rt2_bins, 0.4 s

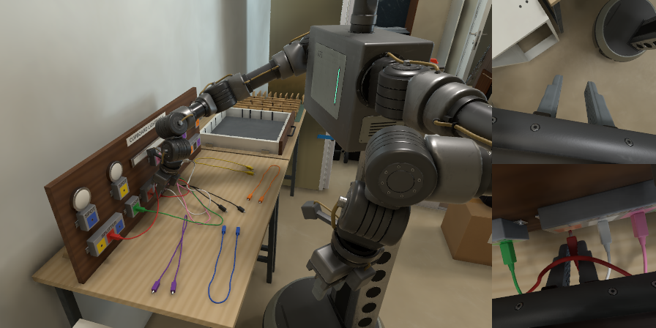R 661 -136 913, 40 -19 -90, -42 -91 0, 12. L 299 503 1101, 8 -24 -97, -94 -34 0, 32. Base. Camera 507 870 1572, -14 -86 -49, -99 16 0

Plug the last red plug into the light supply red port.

0 142 122 128 128 128 128 255 128 128 128 128 128 128 181 128 128 128
